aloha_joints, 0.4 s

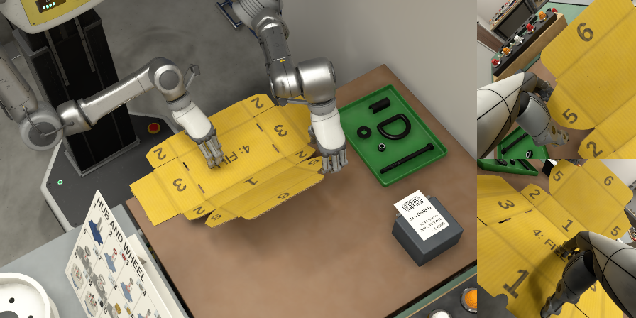R joints 26 1 -74 95 -10 -90 76, 442 138 20, -4 -1 -100, 99 10 -4, 104, tips 9 -10 133, 25 113 135, 6 114 135, -11 113 132. L joints 34 32 -20 88 36 -84 15, 703 317 134, -21 5 -98, -96 18 21, 60, tips 12 -13 134, 25 -90 135, 6 -89 135, -11 -89 131. Torso joints 852. Base. Camera 1428 -326 1646, -46 27 -85, 57 82 -5
[0.597, 0.562, -0.346, 1.530, 0.621, -1.467, 0.260, 0.58, 0.012, -0.013, 0.134, 0.025, -0.090, 0.135, 0.006, -0.089, 0.135, -0.011, -0.089, 0.131, 0.445, 0.022, -1.296, 1.654, -0.171, -1.578, 1.324, 1.00, 0.009, -0.010, 0.133, 0.025, 0.113, 0.135, 0.006, 0.114, 0.135, -0.011, 0.113, 0.132, 0.852, 0.000, 0.000, 0.000]

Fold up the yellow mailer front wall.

[0.406, 0.690, -0.237, 1.885, 0.779, -1.449, 0.111, 0.56, 0.013, -0.013, 0.134, 0.025, -0.086, 0.136, 0.006, -0.089, 0.135, -0.011, -0.089, 0.131, 0.445, 0.021, -1.285, 1.647, -0.138, -1.574, 1.312, 0.99, 0.008, -0.010, 0.133, 0.025, 0.112, 0.135, 0.008, 0.107, 0.137, -0.011, 0.113, 0.132, 0.850, 0.000, 0.000, 0.000]
